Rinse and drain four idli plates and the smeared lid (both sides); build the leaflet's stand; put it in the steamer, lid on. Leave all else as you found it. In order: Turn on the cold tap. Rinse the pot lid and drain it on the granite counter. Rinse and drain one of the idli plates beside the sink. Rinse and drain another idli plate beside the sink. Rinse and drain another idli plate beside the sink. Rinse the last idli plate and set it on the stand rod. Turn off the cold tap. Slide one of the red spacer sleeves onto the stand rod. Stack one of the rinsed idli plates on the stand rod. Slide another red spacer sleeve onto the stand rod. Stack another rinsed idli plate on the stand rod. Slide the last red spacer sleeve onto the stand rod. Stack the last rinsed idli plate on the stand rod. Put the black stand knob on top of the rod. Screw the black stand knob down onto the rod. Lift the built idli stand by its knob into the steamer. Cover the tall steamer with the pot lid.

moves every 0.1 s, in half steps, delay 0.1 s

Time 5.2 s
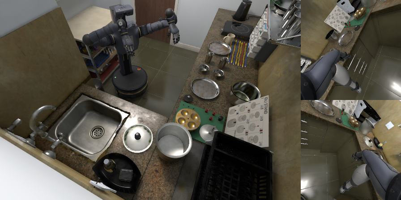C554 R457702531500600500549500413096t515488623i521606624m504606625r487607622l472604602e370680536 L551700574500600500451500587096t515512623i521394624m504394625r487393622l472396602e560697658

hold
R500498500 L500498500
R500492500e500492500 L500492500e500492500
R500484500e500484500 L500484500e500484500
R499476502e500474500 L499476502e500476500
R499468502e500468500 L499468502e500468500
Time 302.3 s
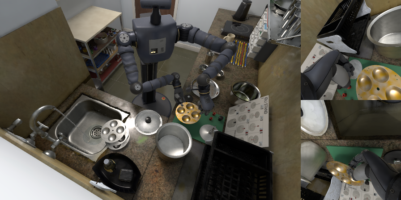C554 R561728405534503406499600503000t515541623i521552625m506551625r488550621l473557608e478696419 L584703375500600500465500594000t521456580i517452625m506456575r490460566l478461560e628644459

hold
hold
hold
hold
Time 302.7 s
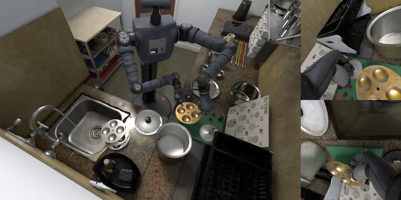C554 R561728405534503406499600503000t515541623i521552625m506551625r488550621l473557608e478696419 L584703375500600500465500594000t521456580i517452625m506456575r490460566l478461560e628644459

hold
hold
R454496505497500488500
R409492513492502476500
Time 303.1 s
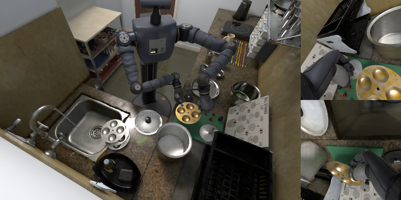C554 R558728405534502406502600503000t515541623i521552625m506551625r488550621l473557608e475697418 L584703375500600500465500594000t521456580i517452625m506456575r490460566l478461560e628644459

R387492512490502473500
R386494510488502473500
R388496508484502475500
R392498506482502477500
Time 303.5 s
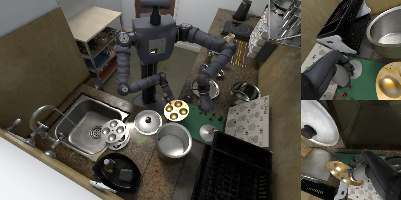C554 R534726408532487406522597494000t515541623i521552625m506551625r488550621l473557608e450698417 L584703374500600500465500594000t521456580i517452625m506456575r490460566l478461560e628644459

R392498500480500479500
R389498496479500481500
R389500492477502484500t506538477i498477487e399472521
R391500490475504486500e407468523
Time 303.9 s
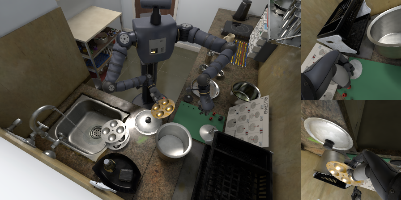C554 R510725407528470409535592480000t515541623i521552625m506551625r488550621l473557608e426694421 L584703375500600500465500594000t521456580i517452625m506456575r490460566l478461560e628644459

R393496488475504488500e412464526
R393494486477504490500e416462530
R393490484477506490500e422458532
R393486484479508489500e421460544
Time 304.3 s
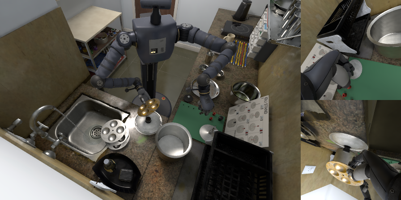C554 R487723404522453415541584464000t515541623i521552625m506551625r488550621l473557608e408685427 L584703375500600500465500594000t521456580i517452625m506456575r490460566l478461560e628644459

R395484483485508491500e420456554
R395482483489508493500e425448551
R395480483495508492500e435438547
R397482483501508492500e441432546
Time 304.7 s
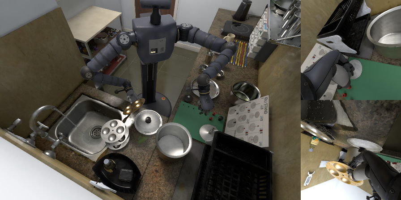C554 R464719401514446417544578456000t515541623i521552625m506551625r488550621l473557608e392674438 L584703375500600500465500594000t521456580i517452625m506456575r490460566l478461560e628644459

R401484485509508491500
R403488487519508491500
R409494490527508490500
R415498492531508490500
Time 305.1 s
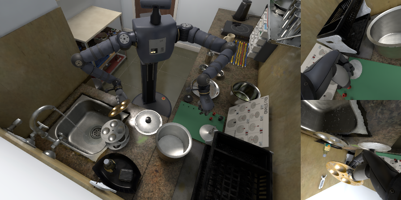C554 R443718398506456410547581464000t515541623i521552625m506551625r488550621l473557608e380657451 L584703374500600500465500594000t521456580i517452625m506456575r490460566l478461560e628644459

R425504493535506489500
R435510495537506491500
R443514494535506491500
R450518496535504489500
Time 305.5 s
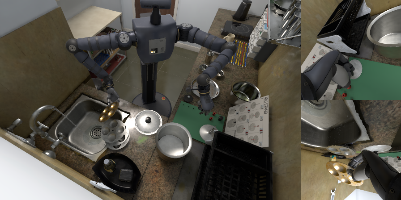C554 R428721396499481402551584484000t515541623i521552625m506551625r488550621l473557608e375643466 L584703375500600500465500594000t521456580i517452625m506456575r490460566l478461560e628644459

R454522495537504489500
R454522495537504489500e497472544
R456522495535504489500e499480536
R458524495535506489500e500486524
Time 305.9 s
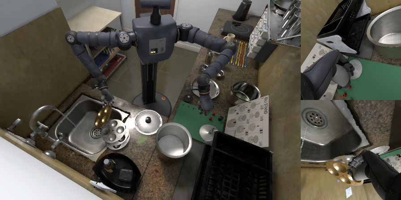C554 R418726395496509400558581505000t515541623i521552625m506551625r488550621l473557608e375637475 L584703375500600500465500594000t521456580i517452625m506456575r490460566l478461560e628644459

R460526495537506489500
R459526493535506489500
R461528493535508489500
R462530495535508489500
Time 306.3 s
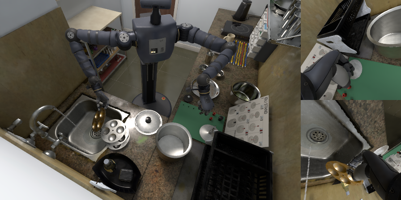C554 R409733394493535407565573522000t515541623i521552625m506551625r488550621l473557608e375635477 L584703375500600500465500594000t521456580i517452625m506456575r490460566l478461560e628644459

R464530495535508487500
R463530493535508487500
R463530493535508487500
R463532493535508489500
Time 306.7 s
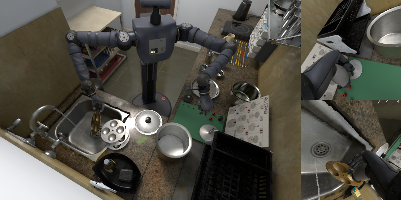C554 R401741393492559420573558536000t515541623i521552625m506551625r488550621l473557608e375639473 L584703375500600500465500594000t521456580i517452625m506456575r490460566l478461560e628644459

R461532491533508490500
R461534489531508490500
R458530479520506493500
R456528469510502497500
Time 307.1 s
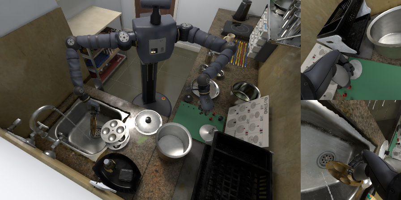C554 R392749391493576435579544543000t515541623i521552625m506551625r488550621l473557608e376644464 L584703374500600500465500594000t521456580i517452625m506456575r490460566l478461560e628644459

R453526465
R453526463
R453528461
R455526463
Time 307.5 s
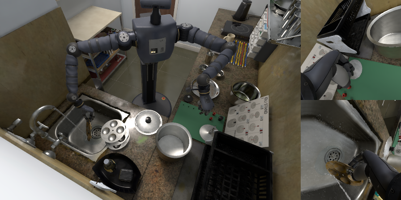C554 R382755383494577436579543544000t515541623i521552625m506551625r488550621l473557608e378650455 L584703375500600500465500594000t521456580i517452625m506456575r490460566l478461560e628644459

R472514476
Rt506538477i498478488m499489494r501495497
hold
hold
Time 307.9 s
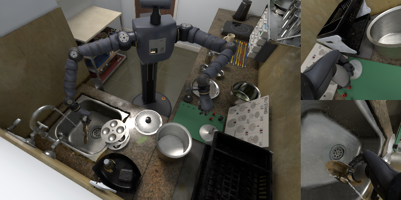C554 R379757379493577436579543544000t515541623i521552625m504551624r488549620l473557608e380653451 L584703374500600500465500594000t521456580i517452625m506456575r490460566l478461560e628644459

Rm501491496r500497498
R500500500
R498502500
Rm500490494
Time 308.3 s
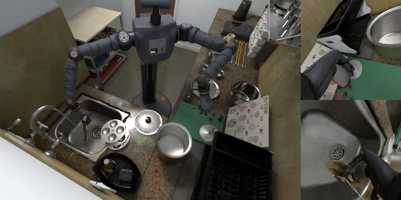C554 R379757379493577436579544544000t515541623i521552625m506551625r488550620l473557608e380653451 L584703374500600500465500594000t521456580i517452625m506456575r490460566l478461560e628644459

hold
hold
R502498498
R504498494
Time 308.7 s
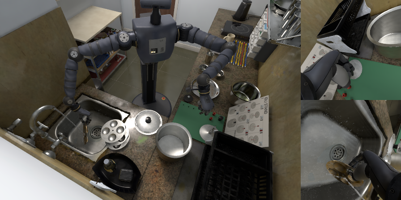C554 R379757379493577436579544544000t516541623i521552625m506551625r488550620l473557608e380653451 L584703375500600500465500594000t521456580i517452625m506456575r490460566l478461560e628644459

R505498492m499489494
R505500492
R503498492
R503498492
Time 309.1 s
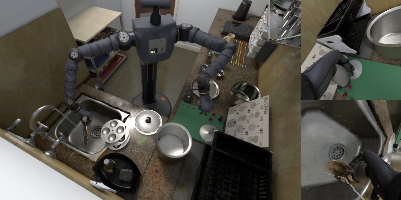C554 R380757378493577436579544544000t516541623i521552625m507551625r488550620l473557608e380654450 L584703374500600500465500594000t521456580i517452625m506456575r490460566l478461560e628644459

R503498492m498488493r501497499
R506498494500502500500
R506498494500504498500
R506498494500506494500m497486492
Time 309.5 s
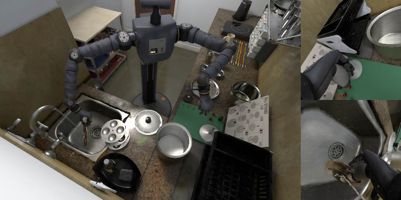C554 R380757376493577436579543543000t516541623i521552625m508551625r488550620l473557608e381654449 L584703374500600500465500594000t521456580i517452625m506456575r490460566l478461560e628644459

R504498496497514488500
R504498498497520484500m498487492
R504498500497526480500m500491495
R506496500496528476500m501493496
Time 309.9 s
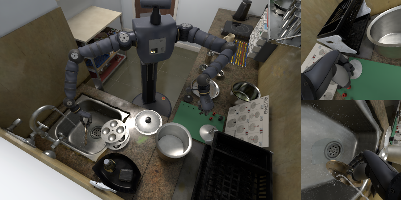C554 R381756375493577436589534531000t516541623i521552625m504551624r488549620l473557608e381655450 L584703374500600500465500594000t521456580i517452625m506456575r490460566l478461560e628644459

R504498500496530474500
R504498500496530474500
R506498500496530474500t505538477m500491495
R506496500496530474500
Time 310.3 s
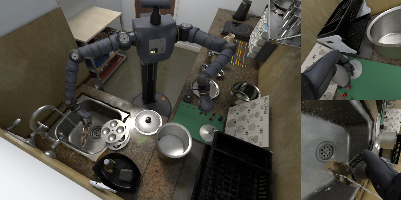C554 R382756375493576436598517509000t516541623i521552625m504551625r488550621l473557608e380656451 L584703374500600500465500594000t521456580i517452625m506456575r490460566l478461560e628644459

R506496500498530476500
R506496500496530476500
R506498500496530474500i498477487m501492496
R504498500496530474500
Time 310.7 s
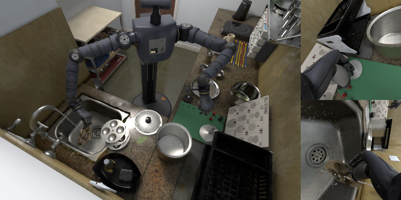C554 R383756375493577436599498486000t516541623i521552625m503551625r488550621l473557608e380656452 L584703375500600500465500594000t521456580i517452625m506456575r490460566l478461560e628644459

R506498500496530474500t506540475i498477488m502488494
R506496500496530476500
R506496500496530476500
R504496500496528476500
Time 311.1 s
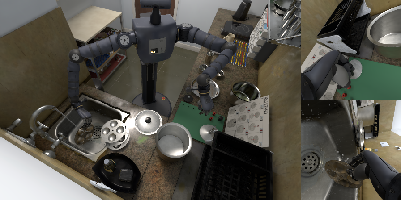C554 R384755375492577436592480465000t516541623i521553625m504551625r488550621l473557608e380657453 L584703374500600500465500594000t521456580i517452625m506456575r490460566l478461560e628644459

R504498500496526478500
R506498500497522480500
R506498504497516486500
R506498506499510492500
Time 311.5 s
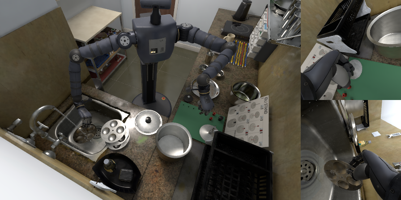C554 R385755375493576436581467452000t516542623i521553625m504551625r488550621l473557608e380657453 L584703374500600500465500594000t521456580i517452625m506456575r490460566l478461560e628644459

R504498506500504498500
R504498506
R505500508
R505500508
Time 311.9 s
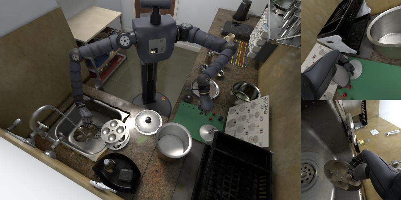C554 R387755376493577436580466450000t516542623i521554625m504551625r488550621l473557608e379657454 L584703375500600500465500594000t521456580i517452625m506456575r490460566l478461560e628644459

R505498508
R504498506
R504498506
R504498506
